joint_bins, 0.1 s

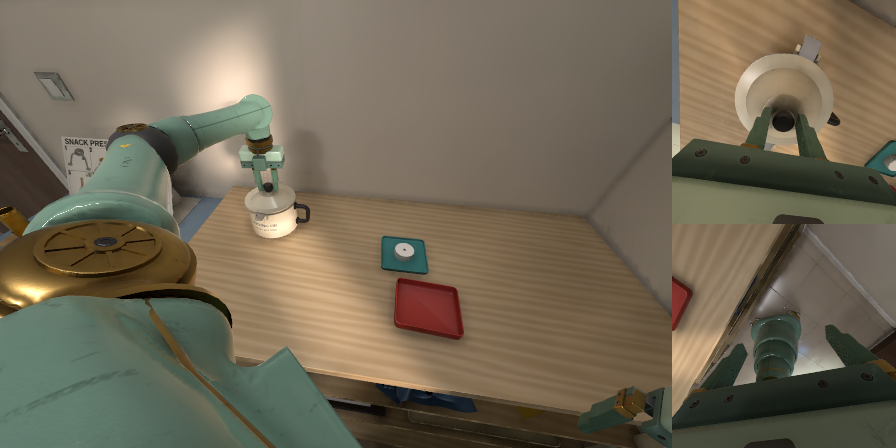R joints 104 41 -103 122 -117 96 -130, 382 -152 190, 0 0 -100, 0 -100 0, 110. L joints 69 79 -68 59 119 -102 59, 389 676 149, -1 1 -100, 75 -66 -1, 35. Torso joints 382. Base. Head 48 42. Camera 107 62 576, 50 55 -67, 74 -67 0

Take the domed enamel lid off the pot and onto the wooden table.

128 128 128 128 128 128 128 255 128 128 128 127 129 128 127 25 128 128 128 128 128 128
